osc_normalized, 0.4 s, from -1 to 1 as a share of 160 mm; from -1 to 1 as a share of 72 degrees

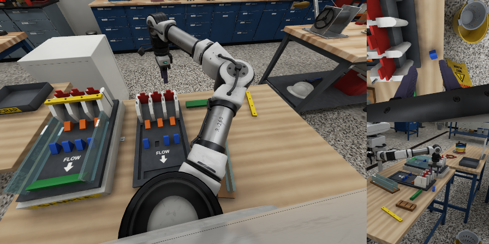R 824 -21 154, 0 1 -100, 99 17 0, 42. Base. Head -10 52. Camera 244 -14 508, 61 -11 -78, -18 -98 0

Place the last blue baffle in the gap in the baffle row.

[0.074, -0.092, -0.399, -0.002, -0.005, 0.043, 0.23, 0.000, 0.000, 0.000, 0.000, 0.000]
